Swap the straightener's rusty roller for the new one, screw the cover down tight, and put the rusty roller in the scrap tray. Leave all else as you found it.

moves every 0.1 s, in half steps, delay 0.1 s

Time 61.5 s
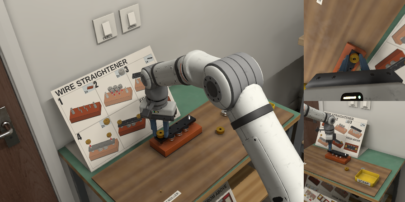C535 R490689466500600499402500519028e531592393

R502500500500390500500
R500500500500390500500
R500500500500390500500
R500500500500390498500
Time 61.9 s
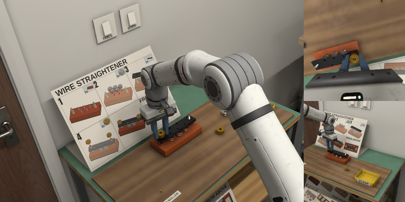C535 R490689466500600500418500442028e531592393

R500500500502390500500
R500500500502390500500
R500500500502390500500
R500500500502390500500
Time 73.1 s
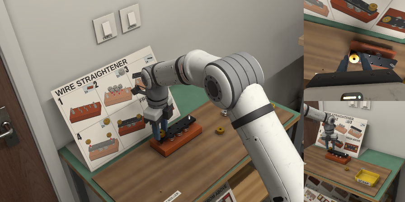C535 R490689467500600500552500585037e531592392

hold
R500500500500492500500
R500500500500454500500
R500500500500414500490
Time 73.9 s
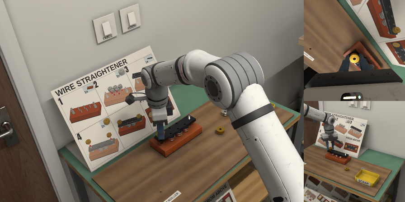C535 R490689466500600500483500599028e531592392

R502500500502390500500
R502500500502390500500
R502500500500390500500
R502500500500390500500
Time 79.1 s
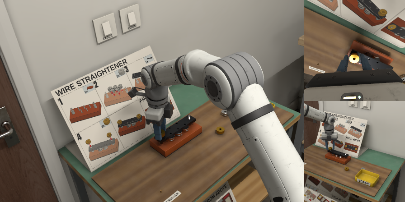C535 R490689467499600500542500591037e531592392

R500500500
hold
R502500500500500498485
R500500500
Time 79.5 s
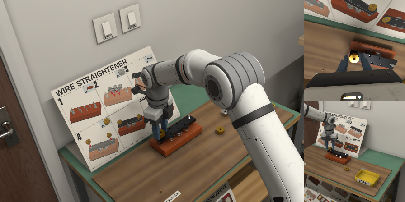C535 R490689467499600500552501586037e532592392

hold
hold
R500500500500492502500
R500500500502454500500
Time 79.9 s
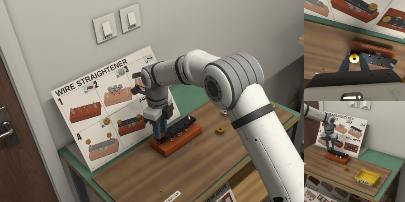C535 R490689466500600500551500586029e531592392

R500498500502414500490
R500498500500394500500
R500498500500392500500
R500498500500390500500
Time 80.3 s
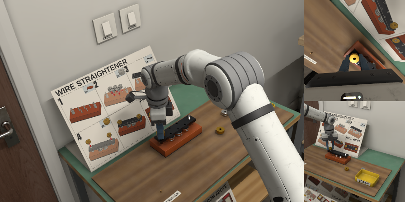C535 R490689466500600500493500600028e531592392

R500498500500390500500
R500498500500390500500
R500498500502390500500
R500498500502390500500
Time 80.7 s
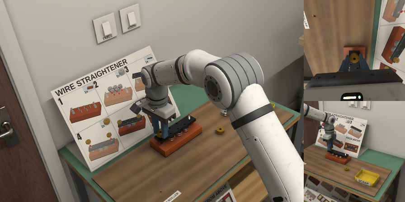C535 R490689467500600499423500564028e531592393

R500498500500390500500
R500498500500390500500
R500498500500390500500
R502498500500390500500
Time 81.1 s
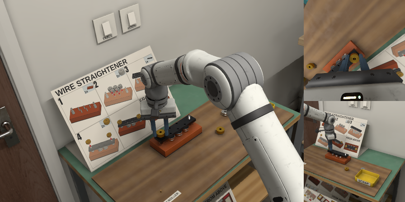C535 R490689467500600499401500489028e531592392

R502498500502390500500
R502498500502390500500
R502498500500390500500
R502498500500390498500
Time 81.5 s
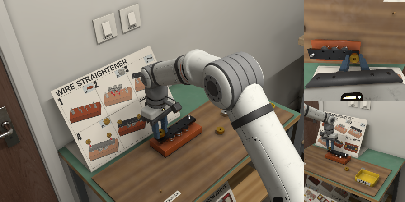C535 R490689467500600500439500420028e531592392

R502498500502390498500
R502498500502390500500
R502498500502390500500
R502498500502390500500
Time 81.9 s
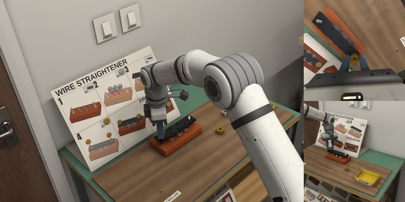C535 R490689466500600500516500401028e531592392

R502498502502390500500
R502498502502390500500
R502498502502390500500
R500498502502390500500
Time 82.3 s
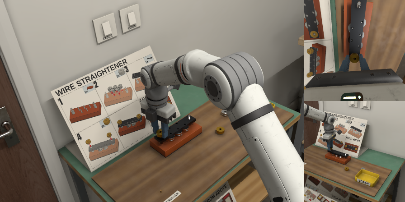C535 R490689466500600500582500443028e531592392

R500500502502398500510
R500500502502436500508
R500500500500476500500
hold
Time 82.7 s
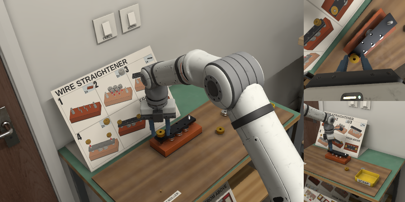C535 R490689467500600501600500498038e531592392

R500498500500508500500
R500500500500544500500
R500500500500584500500
R502500500500606500500
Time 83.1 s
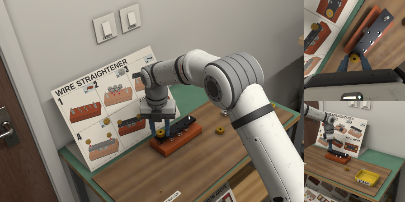C535 R490689467500600500597500477036e531592392

R502498500500610500500
R500498500500610500500
R500500500500610500500
R500500500500610500500
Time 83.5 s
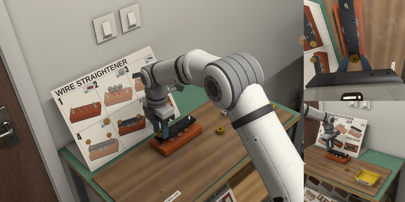C535 R490688467501600500551500414036e531592392

R500500500500610500500
R500500498500610500500
R500500498500610500500
R502500500500610502500
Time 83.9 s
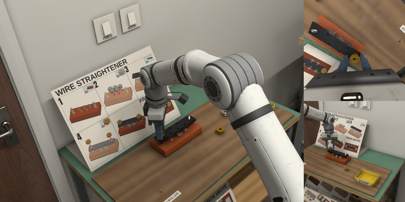C535 R490689467501600500473500404036e531592392

R500500500500610502500
R500500500498610500500
R500498500498610500500
R500500500500610500500
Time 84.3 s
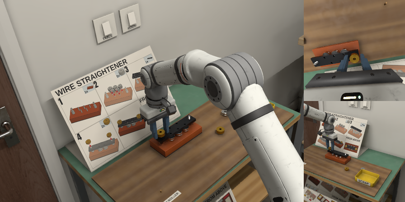C535 R490689467501600499412500453036e531592392

R500498500500610500500
R500500498500610500500
R500500500500610502500
R500500500500608502500
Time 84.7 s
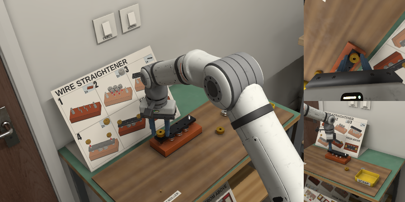C535 R490689466500600499405500531036e531592392

R500498500500608500500
R500500500500610500500
R500500500500610500500
R500498500500610502500
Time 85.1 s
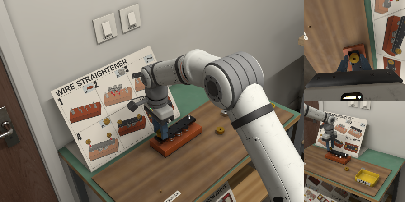C535 R490689466500600500456500590036e531592392

R500498500500610502500
R500500500500610500500
R500500500500602500500
R500500500500566500500
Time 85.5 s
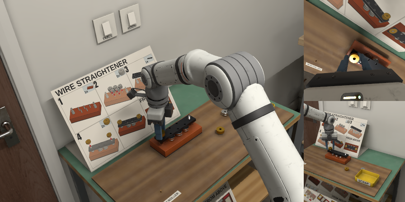C535 R490689467500600500534500594036e531592392

hold
hold
hold
R500500500500500500486
hold
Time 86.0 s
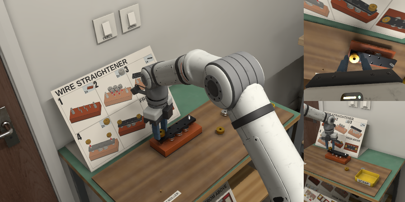C535 R490689467500600500552500586036e531592392

hold
hold
R500498500500476500500
R500498500500432500500
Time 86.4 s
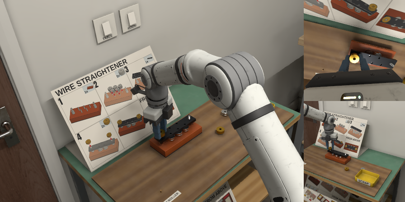C535 R490689467500600500552500586029e531592392

R500498500500402500490
R500498500500392500500
R500498500500390500500
R500498500500390500500
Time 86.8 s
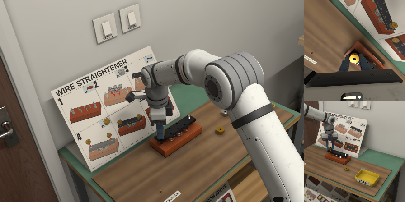C535 R490689466499600500493500600029e531592392

R500498500500390500500
R500498500500390500500
R500498500502390500500
R500498500502390500500
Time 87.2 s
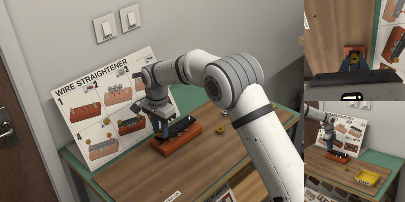C535 R490689466500600499423500564029e531592392

R500498500500390500500
R502498500500390500500
R502498500502390500500
R502498500502390500500
